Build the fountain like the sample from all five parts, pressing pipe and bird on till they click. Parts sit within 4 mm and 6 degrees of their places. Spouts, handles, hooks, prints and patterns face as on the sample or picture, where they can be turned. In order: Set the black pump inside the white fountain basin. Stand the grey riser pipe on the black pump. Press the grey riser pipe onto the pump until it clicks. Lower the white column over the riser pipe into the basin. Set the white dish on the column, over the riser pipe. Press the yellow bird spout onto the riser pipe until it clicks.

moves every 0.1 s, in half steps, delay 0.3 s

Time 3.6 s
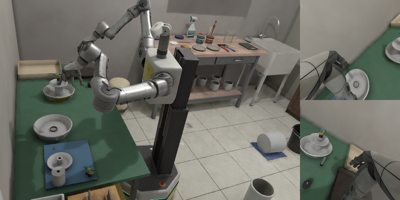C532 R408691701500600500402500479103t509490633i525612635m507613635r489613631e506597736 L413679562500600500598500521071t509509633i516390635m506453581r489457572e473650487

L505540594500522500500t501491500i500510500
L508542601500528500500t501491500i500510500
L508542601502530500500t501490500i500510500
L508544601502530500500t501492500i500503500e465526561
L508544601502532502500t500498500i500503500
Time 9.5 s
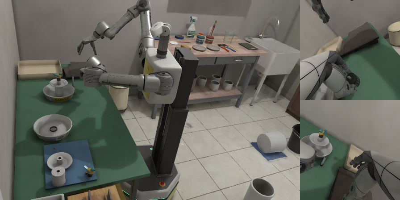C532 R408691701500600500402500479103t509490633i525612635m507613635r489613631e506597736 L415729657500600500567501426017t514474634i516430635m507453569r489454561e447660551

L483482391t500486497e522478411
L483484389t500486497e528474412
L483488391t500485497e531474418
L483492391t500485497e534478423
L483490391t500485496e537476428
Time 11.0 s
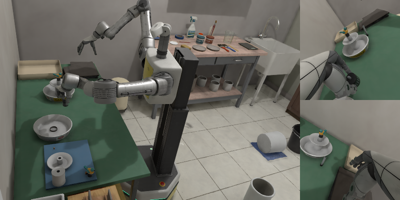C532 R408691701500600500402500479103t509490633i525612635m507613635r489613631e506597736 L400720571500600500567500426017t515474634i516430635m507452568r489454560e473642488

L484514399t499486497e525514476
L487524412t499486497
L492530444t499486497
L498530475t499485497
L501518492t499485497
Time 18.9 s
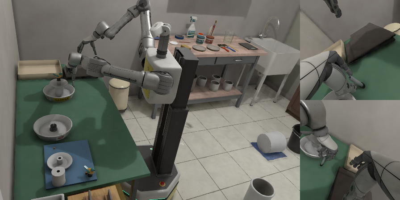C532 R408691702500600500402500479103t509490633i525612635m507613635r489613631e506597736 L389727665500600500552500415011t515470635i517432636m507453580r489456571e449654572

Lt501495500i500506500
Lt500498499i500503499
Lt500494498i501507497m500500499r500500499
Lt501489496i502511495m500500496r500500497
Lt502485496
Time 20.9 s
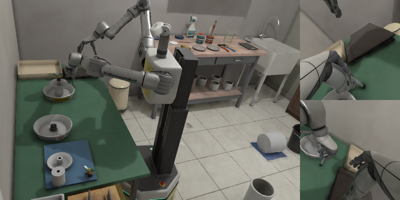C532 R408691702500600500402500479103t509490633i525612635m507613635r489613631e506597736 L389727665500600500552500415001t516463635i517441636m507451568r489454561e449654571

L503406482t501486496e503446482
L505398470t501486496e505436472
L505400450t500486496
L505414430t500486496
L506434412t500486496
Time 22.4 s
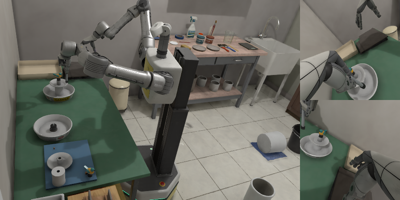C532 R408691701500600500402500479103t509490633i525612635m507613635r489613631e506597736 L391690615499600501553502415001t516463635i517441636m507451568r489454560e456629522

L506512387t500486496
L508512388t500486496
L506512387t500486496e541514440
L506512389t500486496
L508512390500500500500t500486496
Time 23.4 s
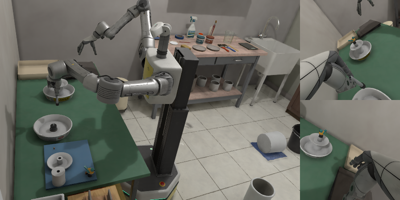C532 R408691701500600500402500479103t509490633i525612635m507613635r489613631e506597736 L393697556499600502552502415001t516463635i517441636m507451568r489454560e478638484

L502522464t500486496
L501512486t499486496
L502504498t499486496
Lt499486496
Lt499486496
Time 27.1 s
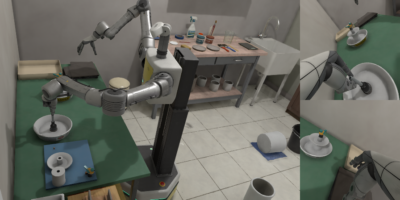C532 R408691701500600500402500479103t509490633i525612635m507613635r489613631e506597736 L394712535500600500553500415005t516467635i517438636m507451568r489454561e484647477

Lt500497500r500500504
Li500501500m500500502
Rm500499500 Lm499500502
Ri497500500m499484499r500491501 Lm499500502
Ri494500500m498457486r499460495 Lm500500502
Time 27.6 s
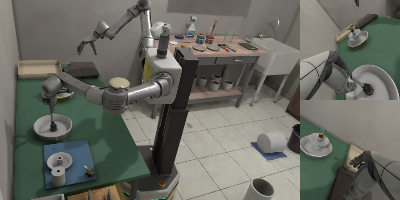C532 R408691701500600500402500479103t509490633i525612635m507613635r489613631e506597736 L393708535500600500552500415010t515468634i516431635m507452576r489457570e484645477

Ri493500499m499441461r500434467 Lm500500502
Ri494500499m501454449r500444446
Rm502479461r502473451 Lm500500501
Rm501495482r501495474
Rm501499495r501500490
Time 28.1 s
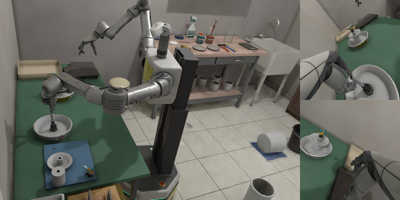C532 R408691701500600500402500479084t509490633i519612635m505568620r487570624e506597736 L394708535500600500552500415008t516467634i517432635m507453579r489457571e484645477

Rr500500495
Rm500500499e498514514
Re502538535
Re503556551
Re503564553
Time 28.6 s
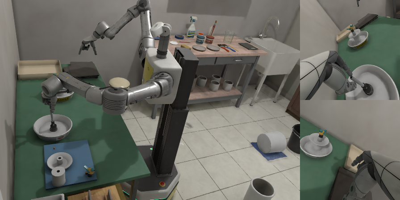C532 R408691701500600500402500479073t509490633i516612634m507547581r489543573e506597736 L394708535500600500552500415008t516467634i517432635m507453580r489457571e484645477

Re500562547
Re497558538
Re496552534
Re495546528
Re494540523
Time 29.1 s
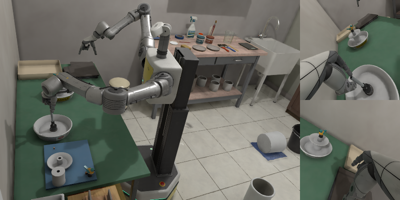C532 R408691702500600500402500479073t509490633i516612634m507547580r489543572e507609747 L394708536500600500552500415008t516467634i517432635m507453580r489457571e484645477

Re493538519
Re493532515
Re492528513
Re492524511
Re494524511
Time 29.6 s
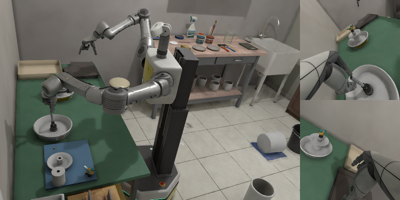C532 R409691701500600500402500479073t509490633i516612634m507547580r489543572e508619753 L394708535500600500552500415008t516467634i517432635m507453580r489457571e484645477

hold
Re493518507
hold
hold
hold
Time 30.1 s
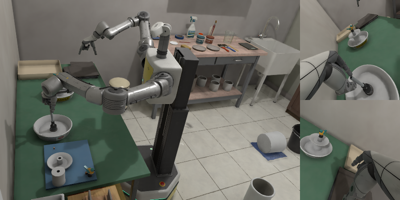C532 R408690701500600500402500479073t509490633i516612634m507547580r489543572e507624755 L394708535500600500552500415008t516467634i517432635m507453580r489457571e484645477

hold
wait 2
R501498482t501505501i500492502
R501498462498500500500t501508501i500488502
R498500435494502499500t502511500i500486501
R494500411490504498500t502511500i500488500
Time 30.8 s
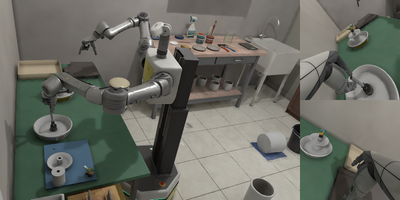C532 R409691701500600500402500479073t509490633i516612634m507547580r489543572e507626756 L394708535500600500552500415008t516467634i517432635m507453580r489457571e484645477

R494500397487506496500t501510500i500490500
R495500391481508494500t501509500i500490500
R494498389476510496500t501510500i500490500
R495500391476510496500t502510500i500489500
R495500391476510496500t502510500i500490500e414532470
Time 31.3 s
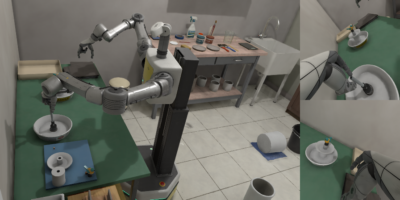C532 R407691683502600493402501481049t511505634i516593636m507547580r489543572e494630755 L393708535500600500552500415008t516467634i517432635m507453580r489457571e484645477

R493502391476510496500t501509500i500495500e413532464
R493502391476508496500t501508500i500496500
R495502391476508496500t499500500i500494499
R495502391476510498500t500510498i502483496m500500498r500500497
R495502393476510498500t500499500i500499500m500500501r500500499
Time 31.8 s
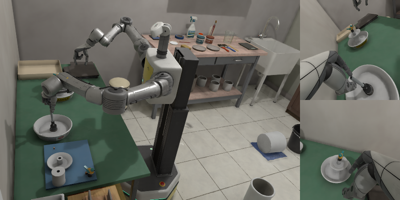C532 R405691653505596472400503491027t513519634i516579636m507547580r489543572e472639748 L394708535500600500552500415008t516467634i517432635m507453580r489457571e484645477

R495502393476510498500t500501500i500502501m500500501
R495504391476510500500t500498501i499509502m500500501r500500502e427550432
R495506391476510500500r500500501e430558426
R493508391476510500500t500501500e435564419
R493512393476510500500e442568414
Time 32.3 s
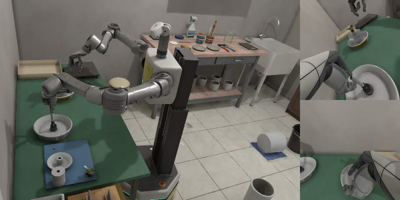C532 R403692623505588452400505498019t514524634i517573635m507547580r489543570e450651734 L394708535500600500552500415008t516467634i517432635m507453580r489457571e484645477

R493514393476510500500e451570414
R491516395475510502500
R491524395475510502500
R488532396475510502500
R486540400477510502500e488584406
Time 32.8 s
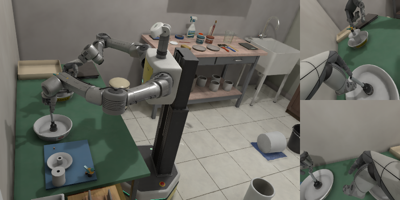C532 R400694593501575434400507506021t514525634i517576636m507547580r489543571e434667713 L393708535499600500552500415008t516467634i517432635m507453580r489457571e484645477

R485548406481508503500e496574410
R482554409486506501500e502568413
R483556414e504556411
R486554422e506542420
R492542442e507530440
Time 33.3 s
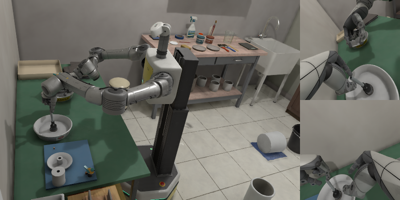C532 R396703564495560420401508513021t514525634i517576636m507547580r489543571e429688688 L394708535500600500552500415008t516467634i517432635m507453580r489457571e484645477

R497528463e505520460
R499512486e504510480
R498502498e501502494
hold
hold
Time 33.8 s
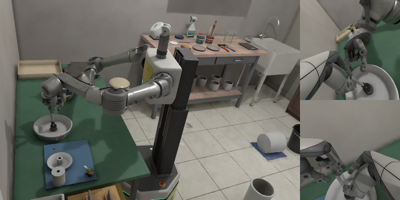C532 R393715545494558419401509514021t514525634i517576636m507547580r489543571e430698670 L394709535500600500552500415008t516467634i517432635m507453580r489457571e484645477

hold
hold
R501496504
R503496507
R503496505
hold
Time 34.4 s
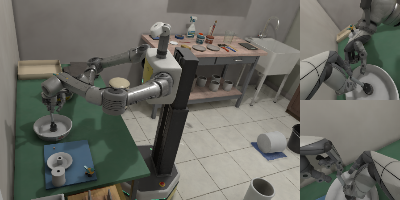C532 R393716545494558419401509514021t514525634i517576636m507547580r489543571e430698669 L394708535500600500552500415008t516467634i517432635m507453580r489457571e484645477

hold
R499504494t501503500i500496500
R499510484502500498500t501505500i500495500
R500512478i500495500
R498512475504500499500t501504500i500494500
R498514475504500499500t501503500i500494500
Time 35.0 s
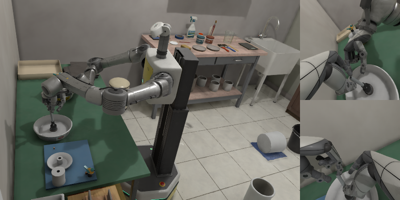C532 R393716544494558419401509514020t514525634i517576636m507547580r489543571e430698669 L394708535500600500552500415008t516467634i517432635m507453580r489457571e484645477

R499512482t500503501i500494500
R502506490t500503501i500494500
Rt501504500i501494500
R502498502500500500500t501506500i501494500
Rt501506500i501494500
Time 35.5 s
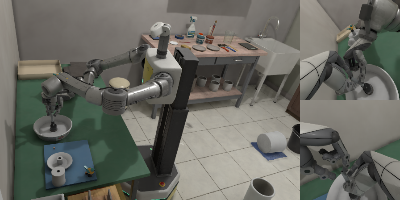C532 R392720538495560420401510514009t515531634i517567636m507547580r489543571e431699662 L394708535500600500552500415008t516467634i517432635m507453580r489457571e484645477

Rt500503500i500495500
Rt500504498i500494498
Rt501508497i502490496m500500497r500500497
Rt501513496i502488495
Rt501513496i502490496m500500496r500500497
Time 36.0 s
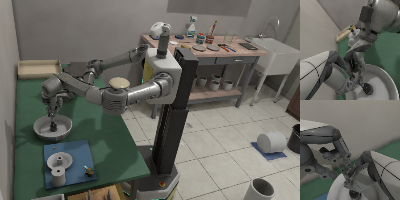C532 R392720537495560421401510514001t516536635i517561637m507547580r489543571e431699661 L394708535500600500552500415008t516467634i517432635m507453580r489457571e484645477

Rt501514496i501489496m500500497r500500497
Rt501513496i502488496m500500497r500500497
Rt501513497m500500497r500500497
Rt501513496m500500497r500501497
R504494501500500502500t501513496m500500497r500501497e496492497
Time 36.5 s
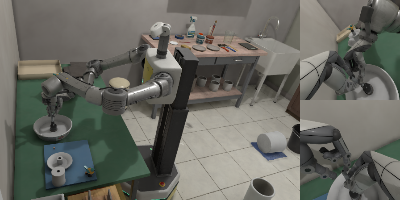C532 R392720537495561421401510514001t516536634i517559636m507547576r489543568e431699661 L394708535500600500552500415008t516467634i517432635m507453580r489457571e484645477

R506492501501500506500t501512496m500500497r500501497
R510494500501500508500t501512496m500500497
R511496498501500508500t501512496m500500497r500501498
R511498498501500508500t501512496m500501498
R508498499501500506500t501512496m500501498r500502499
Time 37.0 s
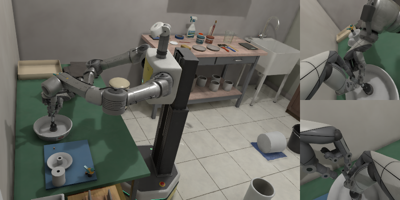C532 R392720537494561421401508514000t516537634i517560636m507547571r489544563e430698661 L394708535500600500552500415008t516467634i517432635m507453580r489457571e484645477

R504498501499500504500t501512496m500501499
R502498502t501513496
Rt501513496
Rt501512496
Rt501512496
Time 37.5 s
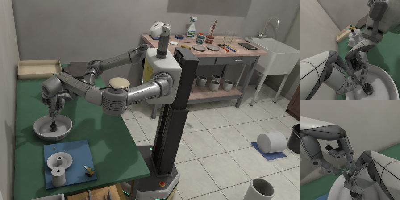C532 R394720536490561421401502514001t516536634i518559636m507548568r489546561e431699660 L394708535500600500552500415008t516467634i517432635m507453580r489457571e484645477

R504502503500500502500t501512496
R504504503t501513496
R502508500t501513497
R502510500t501513497
R502510502t501513496
R501508504t501513496
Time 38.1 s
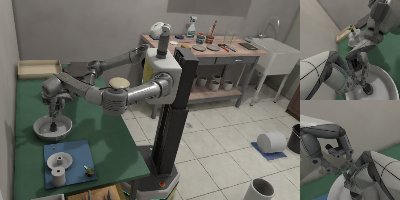C532 R394720537489560421401501514001t516536634i518559636m507548568r489547561e431700660 L394708535500600500552500415008t516467634i517432635m507453580r489457571e484645477

R502504502t501512496
R502500502t500512496
Rt500512496
Rt500512496
Rt500509498i501491497
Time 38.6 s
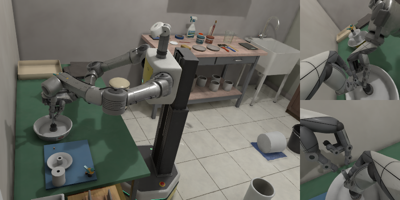C532 R394723536489560421401501514001t516537634i518559636m507548568r489547561e432702660 L394708535500600500552500415008t516467634i517432635m507453580r489457571e484645477

Rt500503499i500497499
R502498502t500499500i500501500
R502496502
Ri500501500
R502496502t500499500i500501500
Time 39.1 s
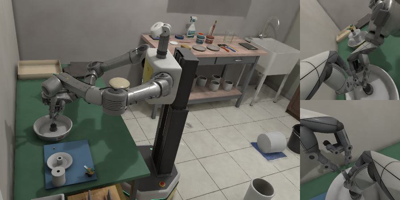C532 R394723536489560421401501514002t516536634i517559636m507548568r489547561e432702660 L394708535500600500552500415008t516467634i517432635m507453580r489457571e484645477

R501494504t500497500i500503500
R504488513t499493500i499509499m500499503r500499503
R504480523t499492499i499512499m500497505r500499506e494490519
R507470538t499490500i499513500m500499508e490482535
R509460552t498490500i499511500m500500505r500499506e489476549
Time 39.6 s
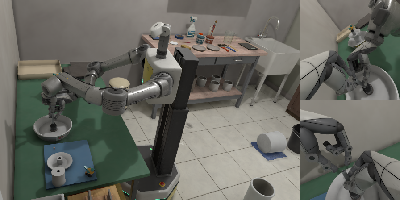C532 R394722537489560421401501514006t516533634i517562636m507548568r489547561e432702660 L394708535500600500552500415008t516467634i517432635m507453580r489457571e484645477

R513450572504500501500t498489500i499510500m500500503r500498505e487466561
R517444584508500499500t498489500i500510500m500500502r500498504e487456571
R522446591514498499500t498489500i500511500m500500504e486446575
R526452594519498497500t498489500i500511500e489436571
R528458594521498496500t499493500
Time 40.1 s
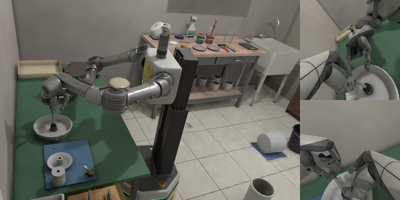C532 R396713550489562422401500515029t513518634i516581635m507547576r489544570e430696671 L394708535500600500552500415008t516467634i517432635m507453580r489457571e484645477

R531462597523498496500t499498500
R533466597523498498500t500501500e505438572
R533468597523498498500t500502500e511436575
R535472600523498496500m500500501e517438572
R536474596523500496500e520440567
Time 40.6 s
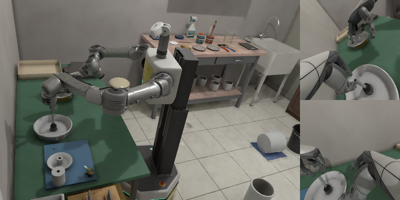C532 R403702576491574433401500514047t511506634i516593635m507547580r489543571e428682691 L394708535500600500552500415008t516467634i517432635m507453580r489457571e484645477

R530478581519500497500e522452559
R525482563515498497500e520464546
R522484549513496498500e517550519
R519484532508496501500e517672471
R511488530504500501500e529736420
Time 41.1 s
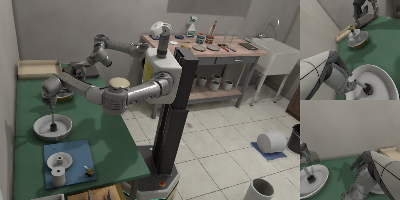C532 R411696600492585447401499513046t512508634i516593635m507547580r489543571e433667710 L394708535500600500552500415008t516467634i517432635m507453580r489457571e484645477

R506500532502504498500e544722390
R504504521e535630421
Re514546466
hold
hold
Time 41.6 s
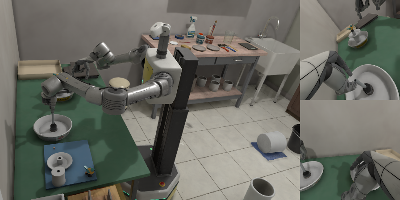C532 R415693609494587451401500512046t512508634i516593635m507547580r489543571e440704700 L393708535500600500552500415008t516467634i517432635m507453580r489457571e484645477

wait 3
R502498500
hold
R502500500
hold
hold
Lt500496500i500503500
